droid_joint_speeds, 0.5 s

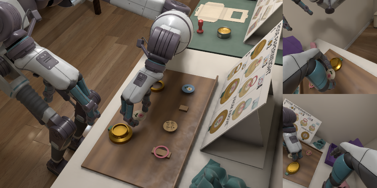R joints 83 76 -13 129 -102 97 -139, 580 -390 287, 0 0 -100, 100 0 0, 119, tips 21 -14 152, 30 130 154, 6 130 155. L joints 103 18 -65 100 88 -78 -28, 635 -172 75, 1 0 -100, 23 97 0, 40, tips 22 -26 153, 30 -87 154, 6 -86 154. Torso joints 288. Camera 1040 -778 834, -39 62 -68, 87 48 -7

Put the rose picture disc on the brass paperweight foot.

[0.01, -0.01, -0.01, 0.00, 0.00, 0.01, 0.00, 0.00, 0.000, 0.000, 0.000, 0.000, 0.000, 0.000, 0.000, 0.000, 0.000, 0.04, -0.28, -0.07, -0.21, 0.26, -0.20, -0.57, 0.78, 0.000, 0.000, 0.000, 0.000, 0.000, 0.000, 0.000, 0.000, 0.000, 0.001]
